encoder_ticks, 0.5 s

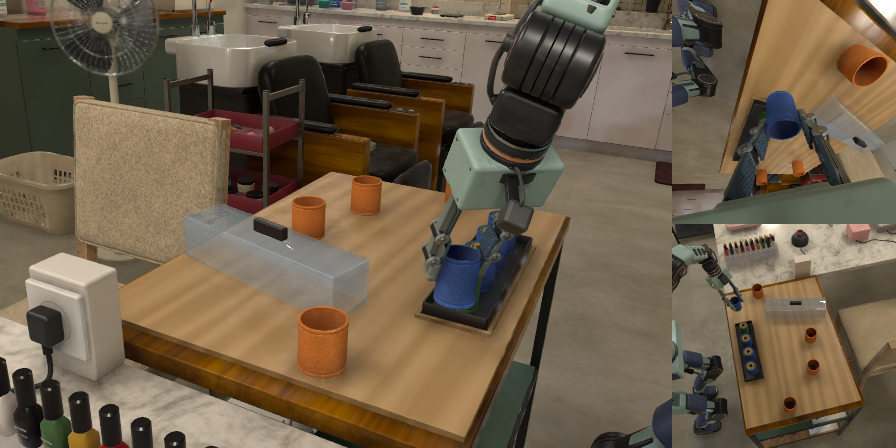R joints -4 31 53 119 -58 66 142, 391 208 129, 30 -35 -89, 77 64 1, 48. Torso joints 306. Base. Camera 231 885 443, 40 -84 -37, -90 -44 4
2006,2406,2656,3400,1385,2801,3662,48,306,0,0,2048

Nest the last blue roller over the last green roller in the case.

2160,2312,2646,3472,1433,2741,3613,38,305,0,0,2048
